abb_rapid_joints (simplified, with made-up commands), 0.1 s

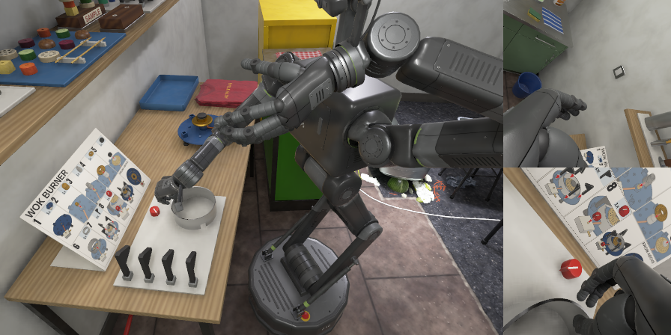R joints 39 19 -52 88 0 -105 63, 495 -192 72, -16 -28 -95, 87 -50 0, 16, tips 15 31 124, 23 62 125, 6 62 125, -10 40 66, -21 39 60. L joints 17 124 31 125 -80 50 -28, 380 218 683, 68 -72 -16, -63 -68 37, 96, tips 15 12 123, 21 -106 124, 4 -106 125, -13 -107 122, -28 -104 102. Torso joints 381. Base. Camera 527 593 901, -30 -67 -68, -91 42 -1
T_ROB_R: MoveAbsJ [38.9,18.7,-51.6,88.3,-0.3,-104.7,62.5], v10, fine, tool0;
T_ROB_R: g_MoveTo 15.8;
T_ROB_R: Set_thumb [14.8,31.5,124.1];
T_ROB_R: Set_index [23.4,62.3,124.9];
T_ROB_R: Set_middle [6.2,62.3,125.2];
T_ROB_R: Set_ring [-9.9,39.7,66.4];
T_ROB_R: Set_little [-21.4,38.8,59.8];
T_ROB_L: MoveAbsJ [17.1,124.4,31.2,124.5,-79.9,49.8,-28.3], v10, fine, tool0;
T_ROB_L: g_MoveTo 96.0;
T_ROB_L: Set_thumb [15.0,12.0,123.1];
T_ROB_L: Set_index [21.1,-105.6,124.2];
T_ROB_L: Set_middle [3.9,-106.2,125.3];
T_ROB_L: Set_ring [-12.6,-106.9,121.5];
T_ROB_L: Set_little [-28.1,-104.4,102.2];
Set_torso [381.3];
Set_base [0.0,0.0,0.0];

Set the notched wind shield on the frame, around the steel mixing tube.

T_ROB_R: MoveAbsJ [38.2,18.6,-51.9,87.1,-0.8,-103.3,63.1], v80, fine, tool0;
T_ROB_R: g_MoveTo 15.7;
T_ROB_R: Set_thumb [15.5,31.4,124.2];
T_ROB_R: Set_index [23.4,62.5,124.9];
T_ROB_R: Set_middle [6.2,62.7,125.4];
T_ROB_R: Set_ring [-9.9,39.7,66.5];
T_ROB_R: Set_little [-21.1,38.8,60.1];
Set_base [0.2,0.0,0.0];
